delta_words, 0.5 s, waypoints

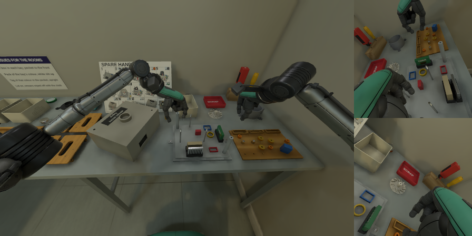R 257 300 362, 8 100 4, 4 -5 100, 12, tips 15 28 124, 15 66 126, 7 43 74, -10 40 66, -21 40 59. L 0 318 363, 8 98 -19, -92 0 -39, 30, tips 15 -16 124, 15 -78 125, 6 -43 74, -10 -40 66, -22 -39 60. Base. Camera 478, 0 66 75, 100 0 0

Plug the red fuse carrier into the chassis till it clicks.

R right 85 up 13 near 19 tipnear 3 tipleft 5 open 1t500500500i500500500m500500500r500500500l500500499 L right 109 down 77 away 30 tipnear 4 cw 20 tipright 1t500500500i500500500m500499500r500501500l500500500 B500500500
